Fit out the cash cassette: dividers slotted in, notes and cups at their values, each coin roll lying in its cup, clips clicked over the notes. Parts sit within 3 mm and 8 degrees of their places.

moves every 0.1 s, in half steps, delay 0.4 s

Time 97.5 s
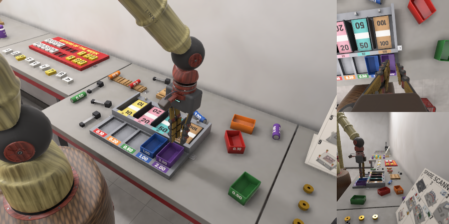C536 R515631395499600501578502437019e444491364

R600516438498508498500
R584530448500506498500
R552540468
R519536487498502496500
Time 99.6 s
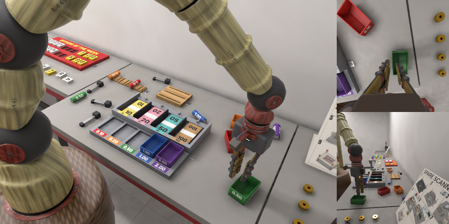C536 R556644372500600500570500429019e477505361

hold
hold
hold
R498496502
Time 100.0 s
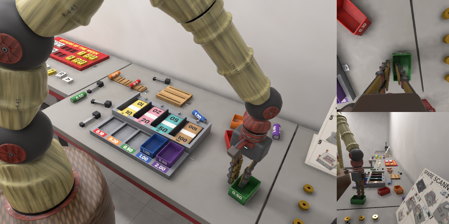C536 R556651372499600500570500429015e481508362

hold
hold
hold
hold
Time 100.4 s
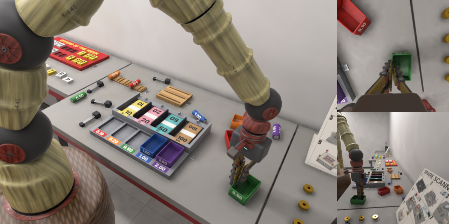C536 R556651372500600500570500429002e481508362

R498480498
R498460500
R496428500
R488410503
R465412519500498500500
R433432537500496498500
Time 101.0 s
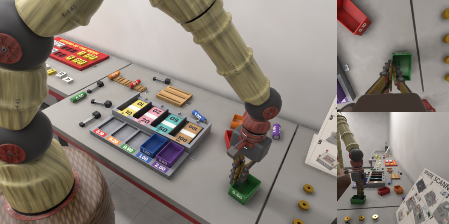C536 R556650372500600500570500429002e481508362

R406462553500494496500
R390484562500494496500
R384500565500492498500
R386500565500492498500
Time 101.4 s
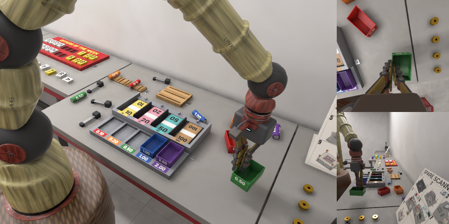C536 R555635373500600500570500429002e470500361

R384500563500492498500
R384500563502492498500
R384500563502492498500
R384498563502494498500
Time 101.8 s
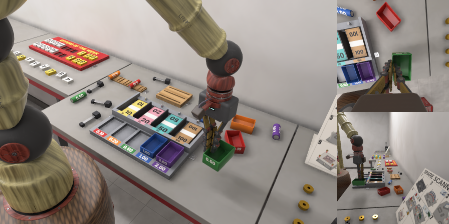C536 R535629384504600499573497432002e451493363

R386498563502494498500
R386500563502492498500
R386502563502492498500
R390508560502494500500
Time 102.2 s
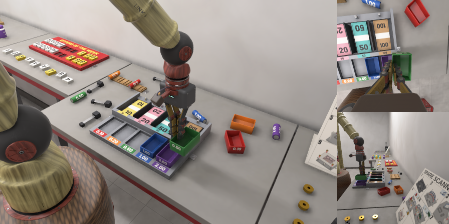C536 R508629399508600499577493437002e435490362

R417534544502496502500
R450560528502496502500
R479562512
R494544502
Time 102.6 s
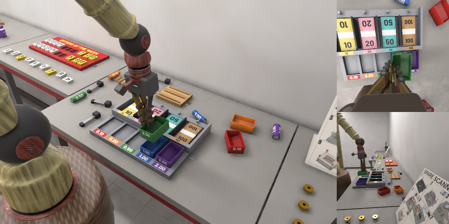C536 R484630413512599499580489441002e424489358

R498522498
hold
hold
hold
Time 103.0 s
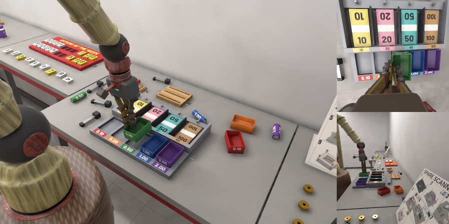C536 R472638420512599499581489443002e427491364

hold
hold
R502496496
R502496496
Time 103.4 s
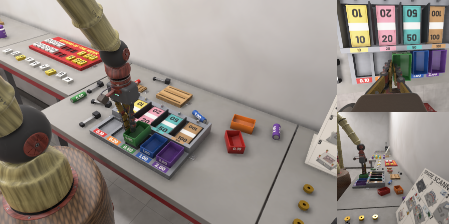C536 R471643420512599500582490443002e428492365

hold
hold
R504504498500500498500
R506508498
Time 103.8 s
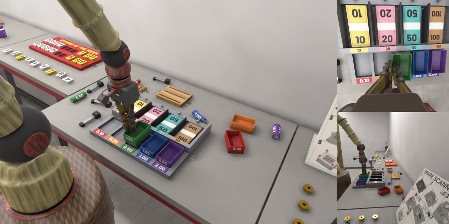C536 R471643420512599500582490443002e428492366

R504508498
R500506498
R494504496
R490502495500500502500
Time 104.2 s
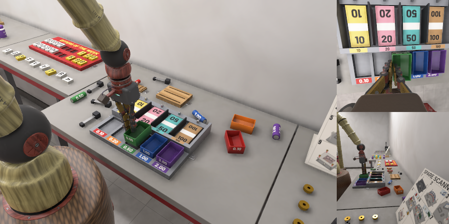C536 R472643420512599500582490443002e428492366

R494502494501500510500
R502506496501500516500
R506512498499502518500
R506514498499500514500
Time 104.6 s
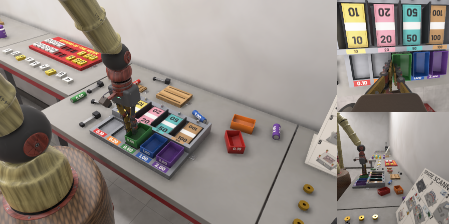C536 R472646420513599499581489443002e429493368

hold
R500500496500500502500
hold
hold
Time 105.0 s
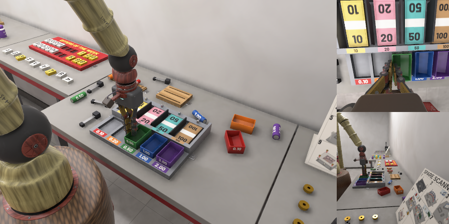C536 R472648420503600500582497443002e433493371

R500498498
hold
R500498498500500500510
hold
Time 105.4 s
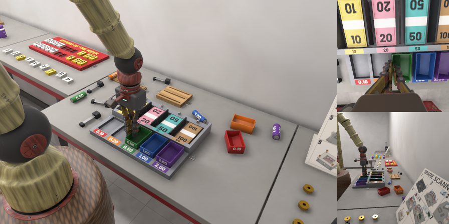C536 R473649420500600499582500443002e435494372

hold
hold
hold
hold
R500496498
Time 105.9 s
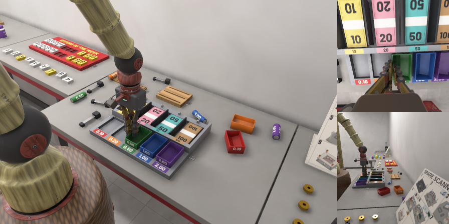C536 R473649420500600499582500443002e435494372

hold
hold
hold
R500480498
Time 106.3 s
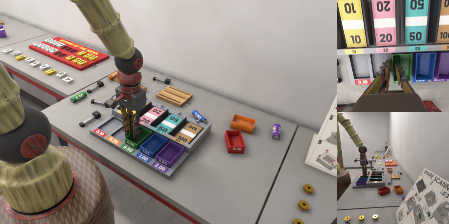C536 R473649420500600499582500443016e435494373

R500456498502500500503
R506426500502504500503
R522410502502508500503
R565430515500522500500
R604464526500538502500
R629492533498546502500
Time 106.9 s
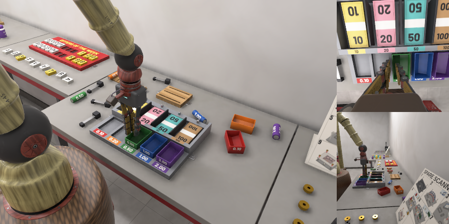C536 R473645420500600500582500443016e433492370

R633498532498548500500
R629498531500548498500
R624496529502548498500
R626498529500548498500
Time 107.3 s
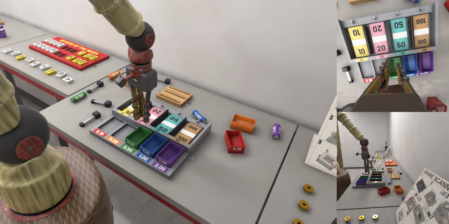C536 R485631423500600501572501431019e433490367

R629498531500548496500
R631498532500548496500
R629498533500548498500
R629498531502548498500
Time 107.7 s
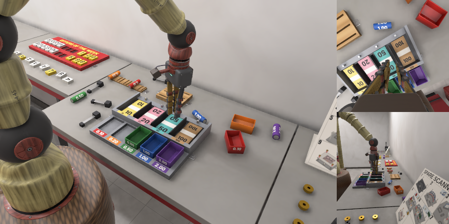C536 R513631431499600500544501410019e451495379

R629500531502548496500
R629498531502548496500
R627502531500546498500
R614516528500542498500
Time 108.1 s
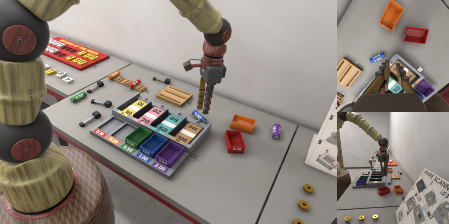C536 R540631438499600500510500401019e469504387

R596534525502536498500
R559542514502524496500
R524538502
R502518498
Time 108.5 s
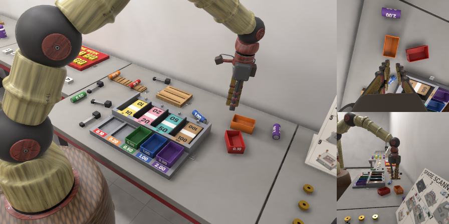C536 R567632445499600500476499403019e487518395

R498504498
hold
hold
R500498498
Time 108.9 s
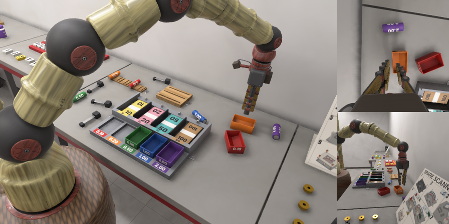C536 R582640449499600500459499409019e497530399

hold
hold
R496494496
hold
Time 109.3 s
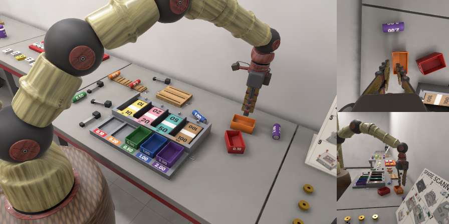C536 R581641449500600500459500409019e497530399

hold
hold
R500518498500502500500
R502538496500502500481
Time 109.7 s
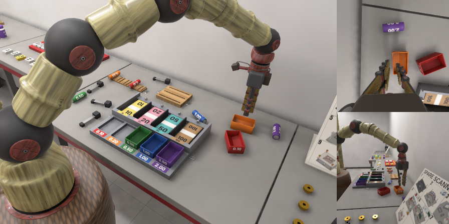C536 R581641449500600500459500409019e497530399

R500546496
R500536498
R498518498
hold
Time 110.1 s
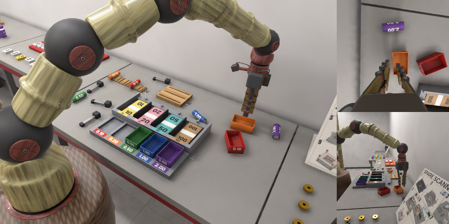C536 R581644449500600500458500409019e497530399

hold
hold
hold
hold
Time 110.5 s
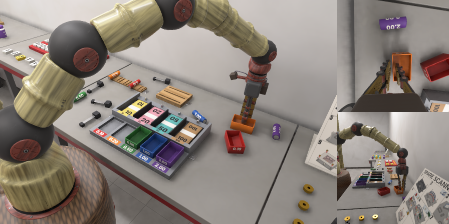C536 R581651449500600500458500409011e499534400

R500480496
R498460496
R498428498
R492410497500498500500
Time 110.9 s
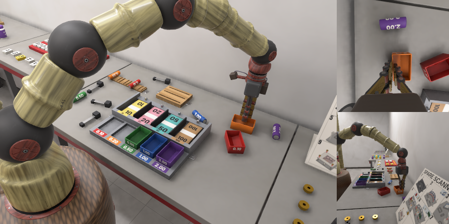C536 R581651449500600500458500409002e499534400

R461412491500488500500
R425434486498476500500
R392462482496466500500
R376486479494462500500
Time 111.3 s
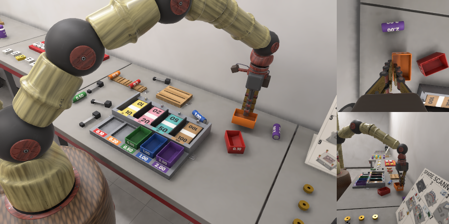C536 R581641449501600500458500409002e497530399

R372500477494460500500
R372500477496458500500
R372500477496458500500
R372498477496458500500
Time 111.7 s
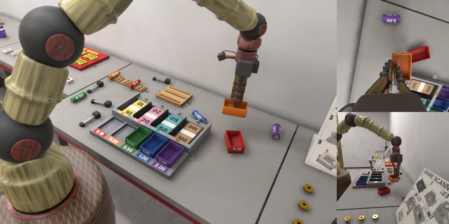C536 R564629446502600499476499403002e485516395

R372498477496458500500
R372500477496458500500
R372500477496458500500
R372500477498460500500
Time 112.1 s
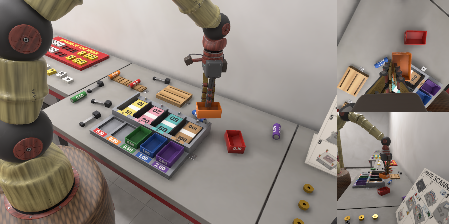C536 R537630442504600497507497400002e467504389

R372498477498460500500
R372498477498458498500
R372498479498458498500
R372498479498458500500
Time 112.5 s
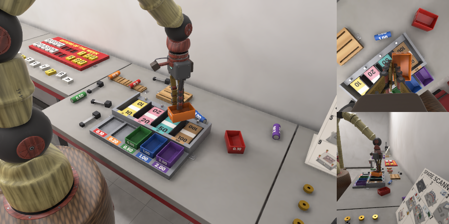C536 R510630437507600496537494407002e449496382

R372500479498458500500
R378504479498460500500
R404530483500470500500
R437554491500480502500
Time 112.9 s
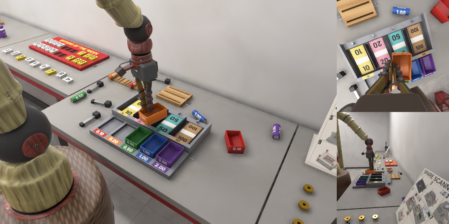C536 R486630433511599497560491420002e433491372

R470560496500490502500
R490544499
R498522496
hold
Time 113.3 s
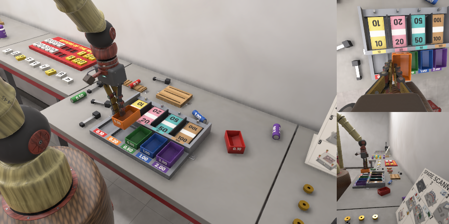C536 R460635429513599499580489441002e424490362

hold
hold
hold
hold
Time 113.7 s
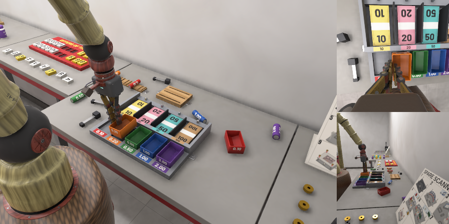C536 R458643429512599500581490443002e426492368

R500498500
hold
hold
hold
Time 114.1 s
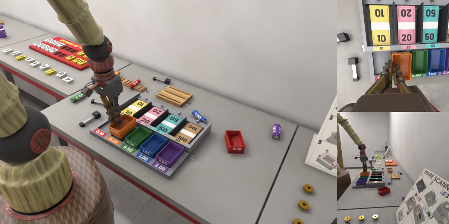C536 R458643429512599500581490443002e426492368

R504502498
R506508500
R504510500
R500506498
R496502496
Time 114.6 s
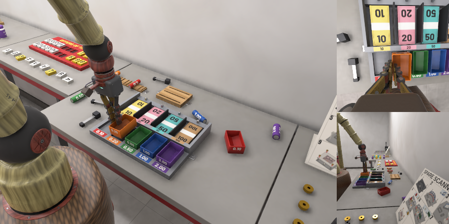C536 R458643429512599500581490443002e426492369

R492502495502500502500
R496504494501500508500
R502506496499500516500
R504510498499500518500
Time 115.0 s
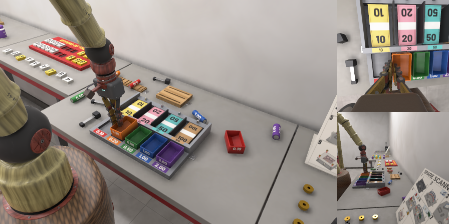C536 R458645430512599500581490443002e427493371

R506512498499500514500
R504514498499500508500
hold
hold
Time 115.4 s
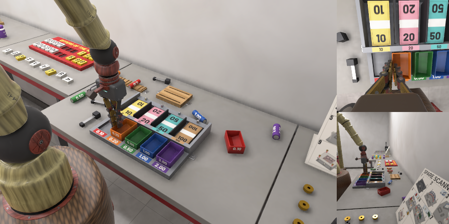C536 R458646430505600500582496443002e428493372

R500500500
R500488498
R498478498500500496500
R498472498501500488500
